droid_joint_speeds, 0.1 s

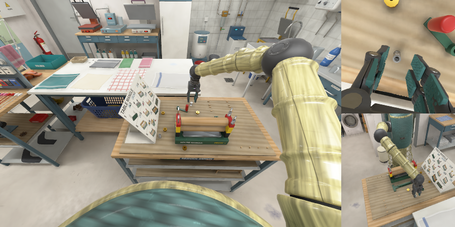R joints 110 7 40 68 -47 -59 30, 914 -18 79, 0 0 -100, -16 99 0, 42. Torso joints 665. Base. Camera 130 14 685, 69 12 -71, 18 -98 0

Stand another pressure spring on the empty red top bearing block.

[-0.15, 0.01, 0.04, -0.06, -0.12, 0.04, 0.03, 0.63, 0.000, 0.000, 0.000, 0.00]
